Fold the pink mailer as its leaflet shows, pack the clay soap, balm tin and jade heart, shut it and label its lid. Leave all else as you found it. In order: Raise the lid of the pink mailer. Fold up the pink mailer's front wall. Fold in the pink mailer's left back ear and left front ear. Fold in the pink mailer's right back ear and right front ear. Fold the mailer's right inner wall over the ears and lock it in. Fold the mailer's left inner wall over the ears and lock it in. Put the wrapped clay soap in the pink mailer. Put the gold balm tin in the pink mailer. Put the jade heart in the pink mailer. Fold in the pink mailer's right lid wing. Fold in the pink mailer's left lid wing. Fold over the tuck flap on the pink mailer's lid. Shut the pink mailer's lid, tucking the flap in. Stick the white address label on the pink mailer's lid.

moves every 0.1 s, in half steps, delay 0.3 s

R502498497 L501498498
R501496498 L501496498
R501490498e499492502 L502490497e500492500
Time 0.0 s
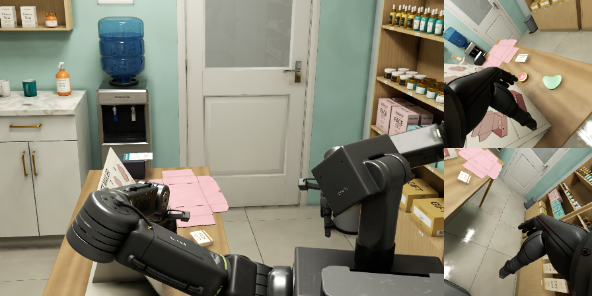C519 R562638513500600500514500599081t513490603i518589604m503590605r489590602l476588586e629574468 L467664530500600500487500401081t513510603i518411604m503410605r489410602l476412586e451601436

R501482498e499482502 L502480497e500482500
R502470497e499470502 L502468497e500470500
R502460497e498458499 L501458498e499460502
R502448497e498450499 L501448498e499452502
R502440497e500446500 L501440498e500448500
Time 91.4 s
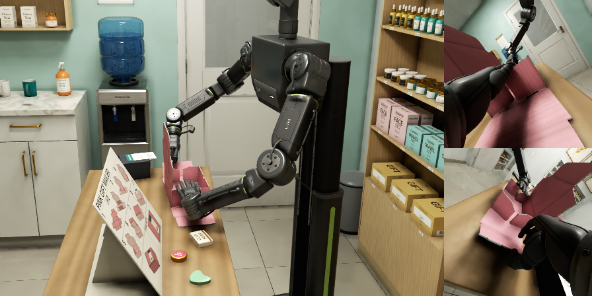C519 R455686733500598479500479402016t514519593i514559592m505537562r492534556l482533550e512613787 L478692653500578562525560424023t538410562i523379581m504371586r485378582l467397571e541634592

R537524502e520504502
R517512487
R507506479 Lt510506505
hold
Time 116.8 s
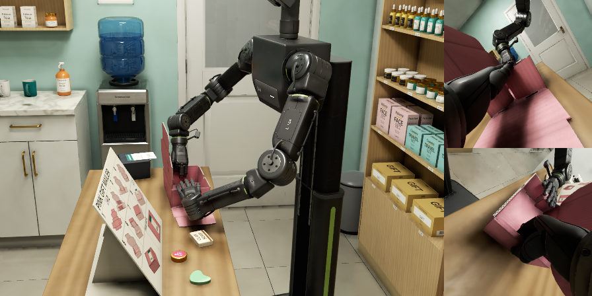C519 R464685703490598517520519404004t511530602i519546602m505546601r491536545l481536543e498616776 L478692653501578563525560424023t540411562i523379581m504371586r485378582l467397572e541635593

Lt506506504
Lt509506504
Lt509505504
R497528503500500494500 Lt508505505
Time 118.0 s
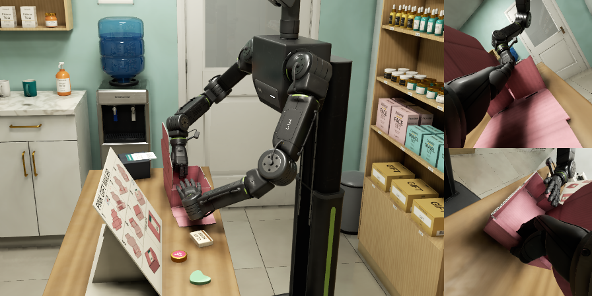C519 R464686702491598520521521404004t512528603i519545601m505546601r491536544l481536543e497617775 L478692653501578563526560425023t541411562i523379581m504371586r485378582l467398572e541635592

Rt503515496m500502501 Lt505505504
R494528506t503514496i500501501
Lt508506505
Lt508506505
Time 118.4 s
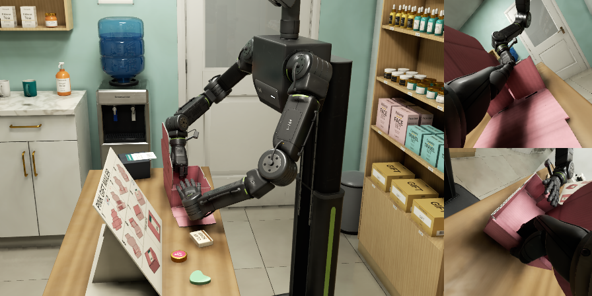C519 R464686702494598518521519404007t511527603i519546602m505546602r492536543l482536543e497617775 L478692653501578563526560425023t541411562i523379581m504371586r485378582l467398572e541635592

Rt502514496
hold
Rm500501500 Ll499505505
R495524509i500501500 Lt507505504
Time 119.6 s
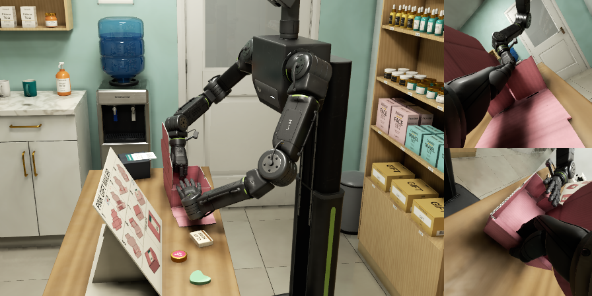C519 R464686702492598519522520404009t513527604i519548603m505549602r492536544l481536543e497617775 L478691653501578563525561425026t543413564i523379581m504371586r485378582l467400575e541635592

Rt501515495i500498500 Lt498500501
Ll499500500
R499504502492502491500t502518493i500497499m500498499 L500510500499500496500t497499500l500501500
R502498507480502485500t502519493 L502514501t497499500l500501500
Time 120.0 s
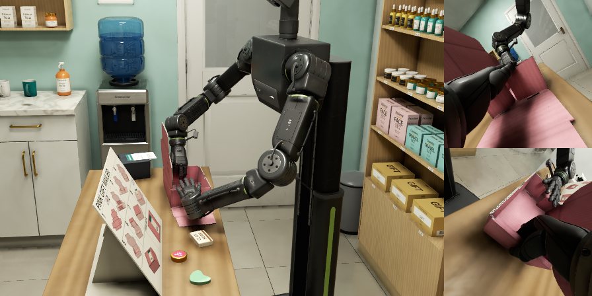C519 R464686702492598519522520404007t513527604i519547603m505547603r492536544l481536543e497617775 L478691653501578563525561425026t544413565i523379581m504371586r485378582l466401576e542635592

R501490511468502481500t502521493i499495499m500496499 L504518501498500493500t498499500l500501501
R501486511460502481500t502522492i499496499 L508520502t499500500l499501502
R499486510457504484500t503523491m500497499 L510520503
R499488508456504486500 L510520503497500495500t501501501l498503504
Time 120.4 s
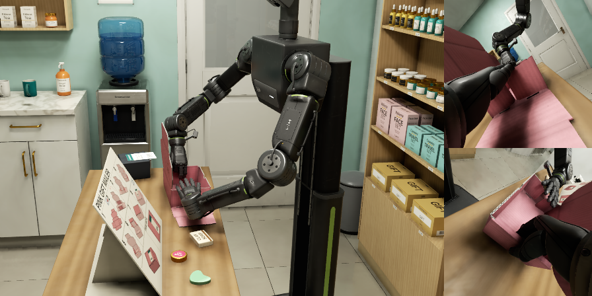C519 R464685702497599511523511403007t512526604i519546603m505546602r491536546l482536543e498616777 L478691653501578563526560425023t541411563i523379581m504371586r485378582l468399573e541635592

R500492506459504489500 Lt502501501l498504505
R499494504465504491500 Ll498506506
R499496502475502494500t503520492m499496498 Ll498507508
Lt503502502l498507508
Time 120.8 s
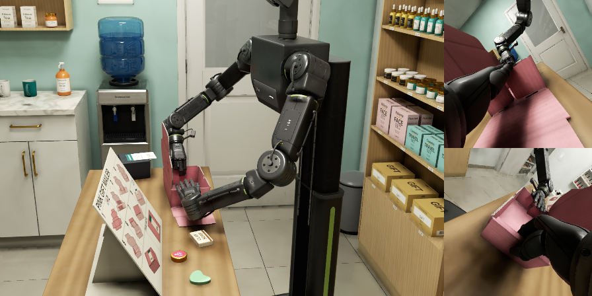C519 R464683703504600491522490403005t512528604i519546604m505546603r491537547l482536543e502615779 L478692653501578562526560424023t539410562i523379581m504371586r485378582l467394568e542635592

hold
Lt504503503l498506507
Ll497507508
Lt504504504l497508508
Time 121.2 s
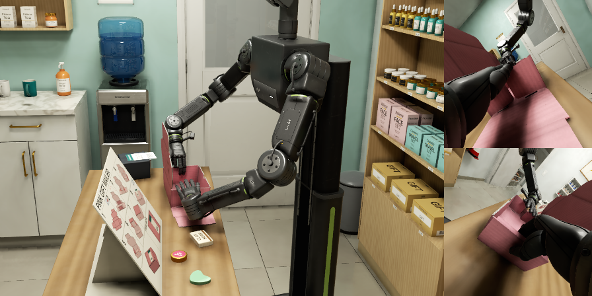C519 R464682703506597478521477405005t512528604i519546604m505546603r491537547l482536543e504616780 L478692653501578562526560424022t539410561i523379581m504371586r485378582l467395569e542635592

Rt504520492
hold
R501502498 Ll498507507
R501506496
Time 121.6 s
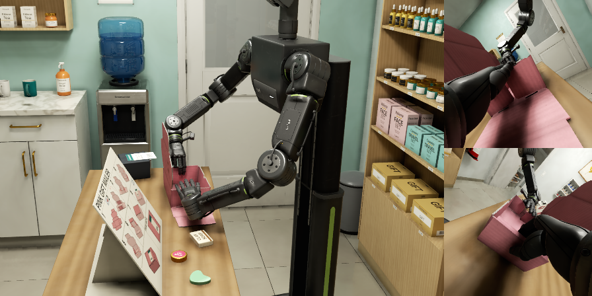C519 R464682703506597478521477405005t512528604i519546604m505546603r491537547l482536543e504616780 L478692653501578562526560424023t539410562i523379581m504371586r485378582l466396570e542635592

R501510496503502499500
R501514496506500500500 Ll498508508
R501518496513500500500 Lt504503504
R501522496515500499500
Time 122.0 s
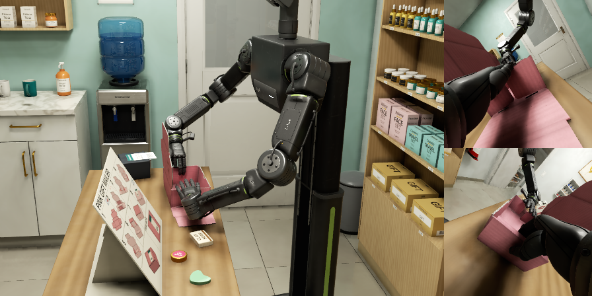C519 R464683703506597478521477405005t513528604i519546604m505546603r491537547l482536543e504617779 L478692653502578562526560424023t539411562i523379581m504371586r485378582l466397571e542635592

R501526498515500499500 Lt503502503l499507507
R501528498515502499500t502520492
R500528500513500498500 Ll500506506
R502530501509500497500 Lt504503503
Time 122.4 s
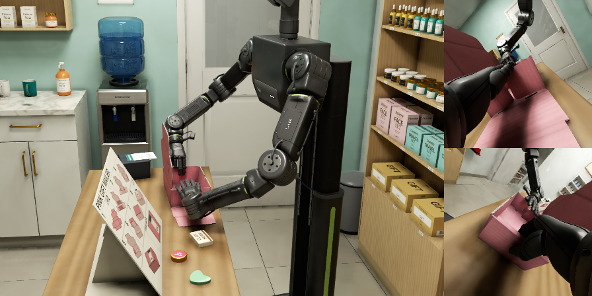C519 R464683703504599484521484404005t513528604i519546604m505546603r491536546l482535543e502616779 L478691653501578562526560424023t539411562i523379581m504371586r485378582l465398572e542635592

R502528501506500496500 Ll501506506
Lt505504503
hold
Ll500506506
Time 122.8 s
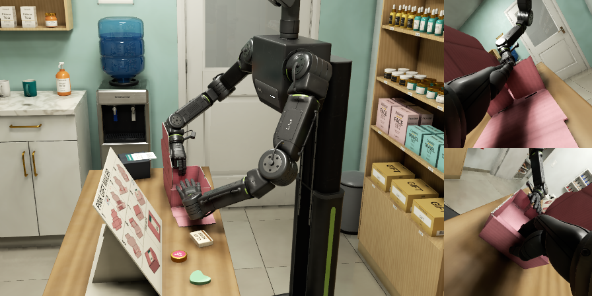C519 R464683703502599490522489403005t513528604i519546604m505546603r491536545l481535543e501615779 L478691653501578562526560424023t540411562i523379581m504371586r485378582l466398572e542635592

Ll500506506
L504520501497500495500t505503503
hold
Lt504503503
hold
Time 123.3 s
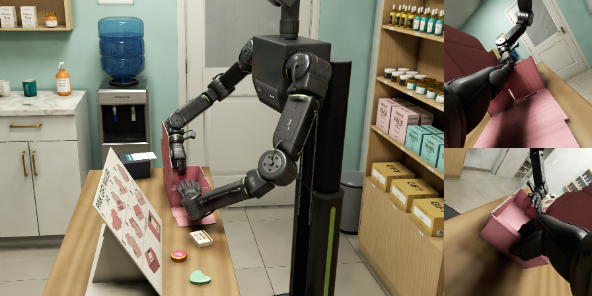C519 R464683703501599490522490403005t513528604i519546604m505546603r491536544l481535543e501615779 L478691653502578563526560424023t539411562i523379581m504371586r485378582l467398573e542635592

Lt503502503
L501522503499500497500t503502503
L499526502497500501500
L497528501497500503500
L497528501495500503500t503503503
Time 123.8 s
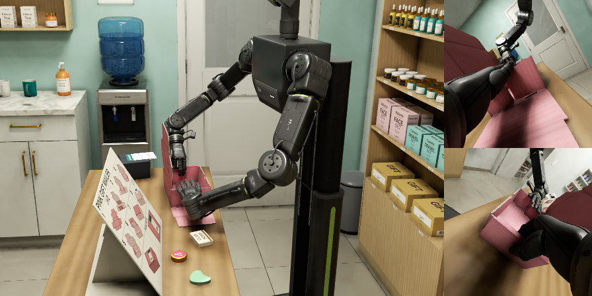C519 R464683703501599490522490403005t513528604i519546604m505546603r491536544l481535543e501615779 L478691653501578562526560424023t540411562i523379581m504371586r485378582l467398573e542635592

L499528502496500501500
Lt505504504
Lt507505504
Lt508505505
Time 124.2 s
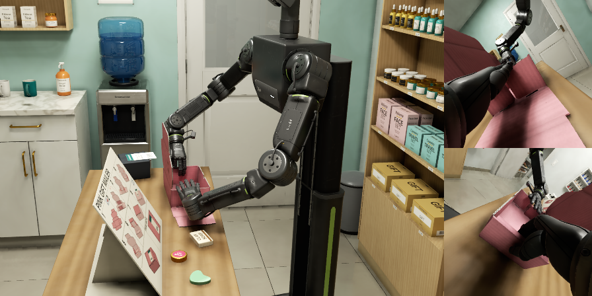C519 R464683703502599490522490403005t513528604i519546604m505546603r491536544l481535543e501615779 L477692653498579562524560424022t537409561i523379581m504371586r485378582l468398573e542635593

Lt509506505l498507507
hold
Ll498507506
Lt509506505l498506506
R502528501504502495500t503527487i499492496m500493496 Ll497506505
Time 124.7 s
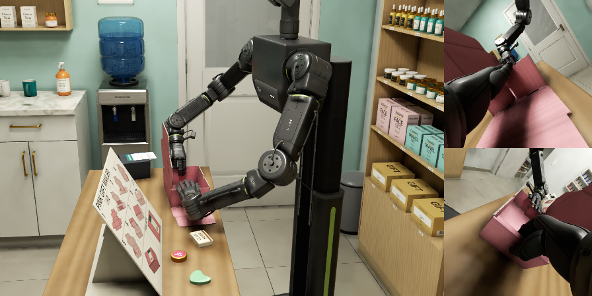C519 R464683703502599490522490403005t513528604i519546604m505546603r491536544l481535543e501615779 L477692653498579562524560424022t537410561i523379581m504371586r485378582l468398573e542635593

R502530501510502495500t503531484i499490495m500491495 Lt510506506l497505505
R502532501516500497500t504532483i498488495m500489494 Lt509505506
R502532501518500497500 Lt509506506l497505505
R502534501520500498500m498490495
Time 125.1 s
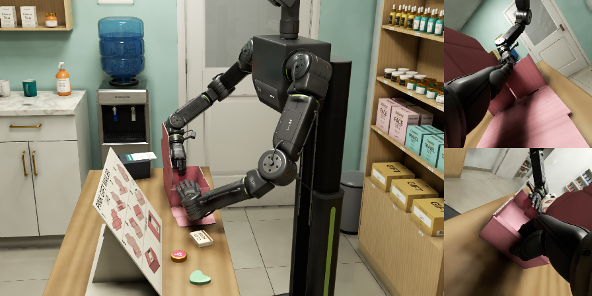C519 R464683703501600491521491403004t513529604i519545603m505546603r491536544l481535543e501615779 L477692653498579562524560424022t536410561i523379581m504371586r485378582l468399573e541635593

R502534501520500498500 Lt506506505
R501534503518500497500 Lt510506505
R499534502514500496500 Ll497505505
Lt511507506
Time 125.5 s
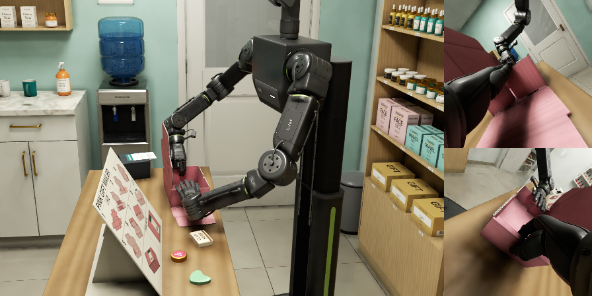C519 R464684703499600502522502402003t513529604i517545603m504545602r491536544l481535543e499615778 L477692652498579562524560424022t536410562i523379581m504371586r485378582l467398572e541635593

R499532504506502496500 Lt510507506
Lt511507505
hold
hold
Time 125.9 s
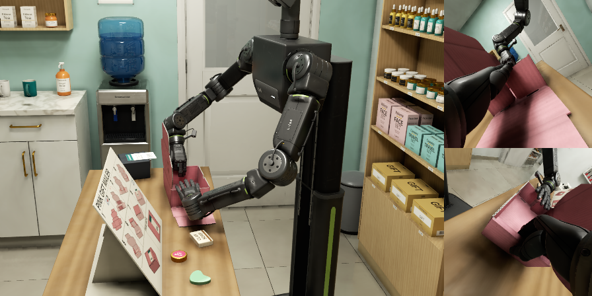C519 R464684703499600507522507403003t513529604i517544603m504545602r491536544l481536543e498615777 L477692652498579562524560424022t537410562i523379581m504371586r485378582l467397572e541635593

R500524506499500496500t503527489i500491496m501492497r500500501 Lt512508505
R499518508497500495500t501511497i500497499m500497499
R499512510494500494500t500499500i499500500m499500500r500500501
R500506513492502493500t500499500i499501500m499501500r499500500
R497504516489502494500t500499500i500502500m500502500r499500500 Lt511506505
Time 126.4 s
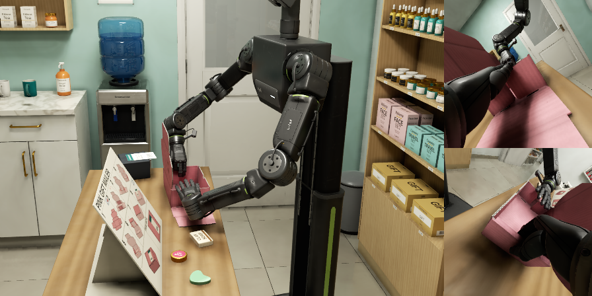C519 R464684703499600507521507403003t513528604i518544603m505545602r491536544l481536543e498615777 L477692652498579562524560424023t537411562i523379581m504371586r485378582l467397572e541635593

R496504520489502494500t500499500m500502500r500499500 Lt511507505
R496510518495502496500i500501500r500500499 Lt510506505
R498518514 Lt509506505l496506505
R498524512504500499500i499498499m500498499r500499499 Lt509505505
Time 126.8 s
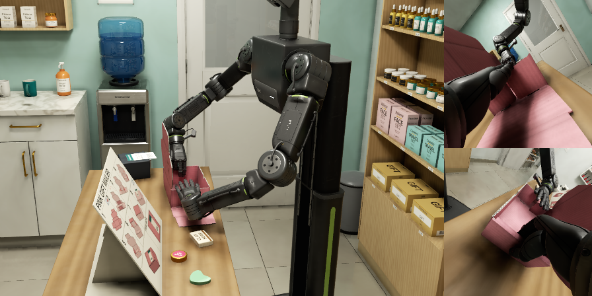C519 R464683703501600501522501402010t512526604i518548604m504548603r491536545l481536543e499615779 L477692652498579562524560424023t539411562i523379581m504371586r485378582l468397572e542635592

R499528510506500500500i499497499 Ll496505505
R498528512509502499500i500497499m500497499 L504526508t508506505l496504504
R500528513507502498500i500497499
Lt510508506
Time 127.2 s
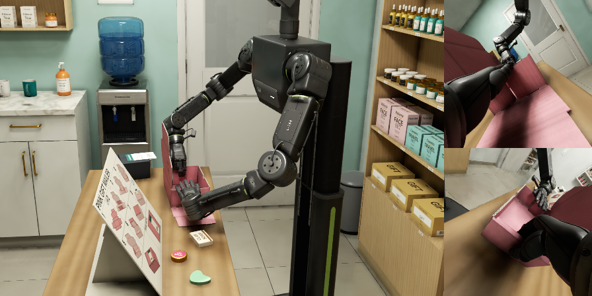C519 R464684703500600501522501402011t512526604i517549604m503549602r491536544l481536543e499615778 L477692652498579562524560424022t540410562i523379581m504371586r485378582l467398572e542635592

R499526515i500497499m500498499 Lt513509506
Rt500500499r500500501 Lt513508506
Rr500500502 Lt513508506
Rt501501499r500500503 Lt511508506
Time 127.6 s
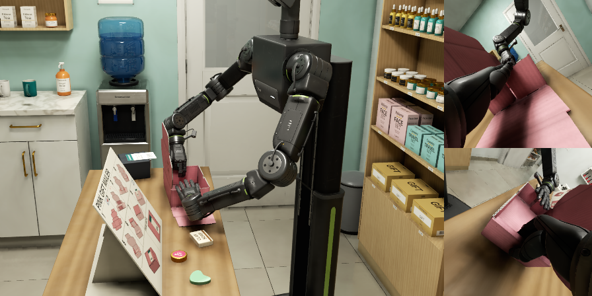C519 R464684703499600505522505402010t512525604i517548604m503548602r491535542l481535543e499615778 L477692652498579562524560424023t538410562i523379581m504371586r485378582l467397572e541635593

Rt501501500i502504501m502505503r500499510l501497507 Lt511508506
R499520515t501506499i502503501m502504503r500499513l501497506 Ll496505505
R498512512496502492500t501512497i501499500m502500501r500499510l501499503
R499504508489502490500t501515496i500495499m500496499r500500506l501501498
R498498506476500488500t501512496m500495498r500501503
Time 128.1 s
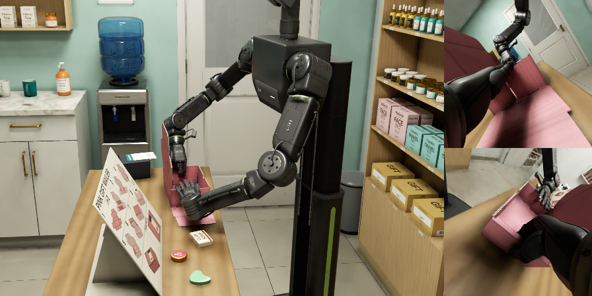C519 R464684703498600505522505403012t513525604i518550604m504550603r491535543l482533546e499615778 L477692652498579562524560424023t539411562i523379581m504371586r485378582l467397572e541635593

R499494504466500487500t501512496i500493498m500494498r500501501 Lt510507505
R498490506460502487500t501513496l500500498 Lt510507505
R498490506458502486500t502514495r500500499
R498492506458502488500t502515495l500500498e520512502 Lt509506505
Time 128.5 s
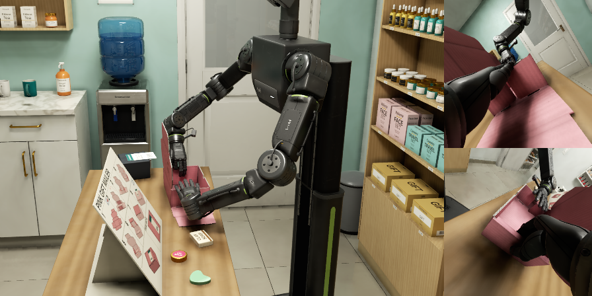C519 R464683704501600497522497402008t513530603i519550605m505550604r492536548l482534546e501615779 L477692653499579562524560424023t540411562i523379581m504371586r485378582l467396571e541635592

R499496504465502491500i499495499m499496499
Rm499495498l500501499 Lt508506505l496506506
R499500502i499494498l500501499
R500500500496502499500i499493497m500494497
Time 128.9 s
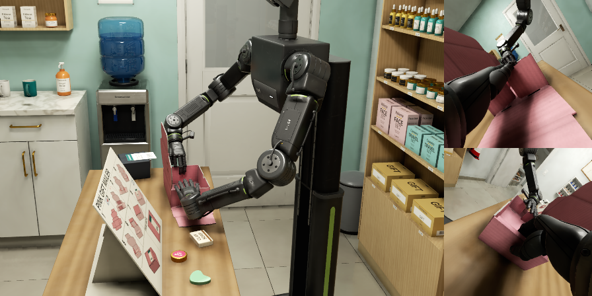C519 R464682704508596474521473406005t513530604i520548604m506549604r491537548l482534544e504616780 L477692653498579562524560424023t541411562i523379581m504371586r485378582l467396571e541635592

hold
Lt509506504
hold
Ll497507507
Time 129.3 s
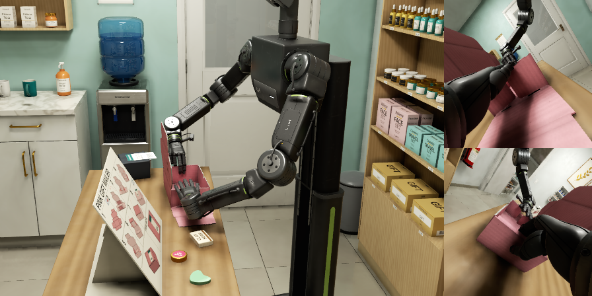C519 R464682704509594468519467408005t513530604i520548605m505549605r491536548l482535543e505617780 L477692653498579562524560424023t541411562i523379581m504371586r485378582l466396570e542635592

hold
R500506500 Lt509506504
R500510500 Lt508506504l497507507
R501516498
R501518498 Lt508505504l497507507
R501522496504500499500 Lt510506504
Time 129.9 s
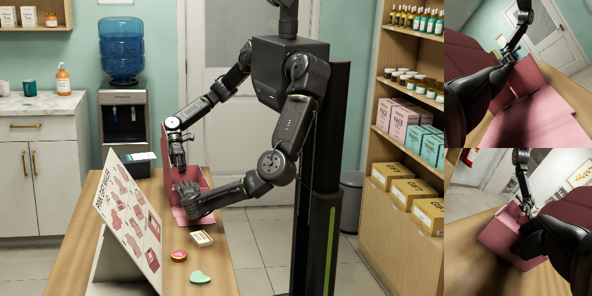C519 R464682704509594468519466408005t513530604i520548605m505549605r491536548l482535543e505617780 L477692653498579562524560424023t540411562i523379581m504371586r485378582l466396571e542635592

R501526496506500500500 Lt509505504
R501528496509500499500 Ll498507507
R501530496509500499500 Lt508504505
hold
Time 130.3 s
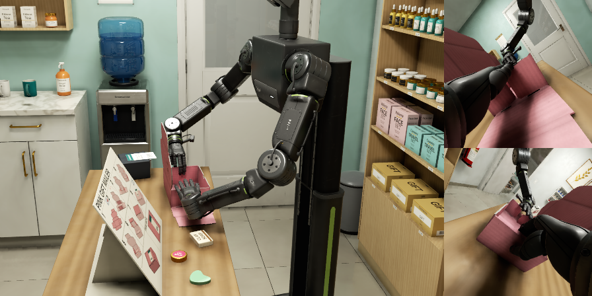C519 R464683704508594468519467408005t513531604i520548605m505549605r491537548l482535543e505618779 L477692653498579562524560424023t539411562i523379581m504371586r485378582l466397572e541635593

Lt506504505
Lt504504504
Lt506506505
Lt508506505
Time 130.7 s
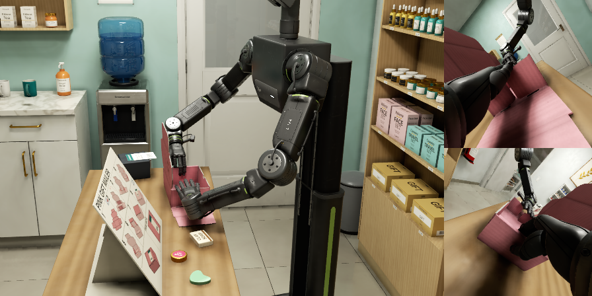C519 R464683704506595471520470407005t513531603i520549605m506549605r491537548l482535543e504617779 L477692653498579562524560424022t539410561i523379581m504371586r485378582l466397572e541635593

Lt511507505l499507507
Lt512507505
Lt512507505
R502528494504500495500 L505508497497500497500
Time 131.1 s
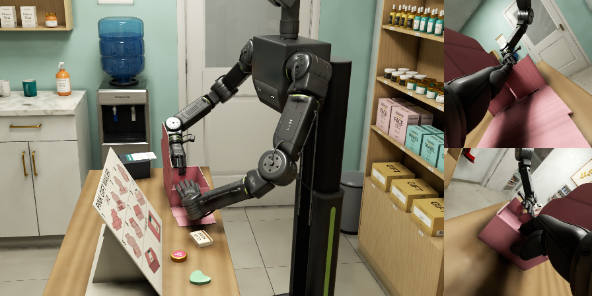C519 R464683704506596471520470407005t513532603i520549605m506549605r491537548l482535543e504617779 L477692653497579562524560424022t536410562i523379581m504371586r485378582l466397572e542635593

L508474490492498498500
L512456475487494502500t512506504l498506505
L519454454477490505500t509505503l498505504e549462419
L523462434470486509500t503499498l501497497e554450412
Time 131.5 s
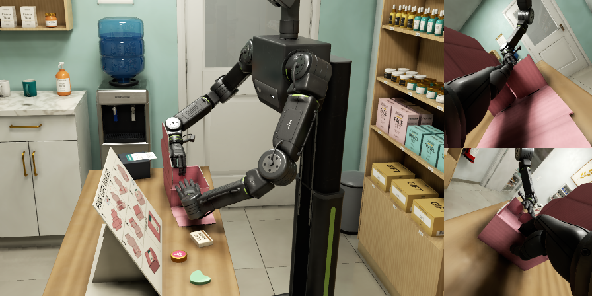C519 R464683704506596471520471407005t513531603i520549605m506549605r491537548l482535543e504617780 L478691652498580560524559423025t539412565i523379581m504371586r485378582l466400575e543635591

L528472421466484508500t500497497l502494494
L531476418463484503500t499497496l502494494
L531476418463484497500t499498497l501496496
L530474419463484492500t501499498l500498498
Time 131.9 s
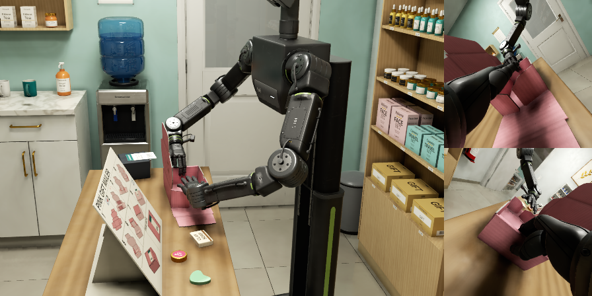C519 R464683704506596471520471406005t513531603i520549605m506549605r491537548l482535543e504617779 L481685645492587549527549417028t548416566i523379581m504371586r485378582l465402577e551628577

L530472421464484488500t500499499
L523476434470486488500t499499500
L514486458482492492500
hold
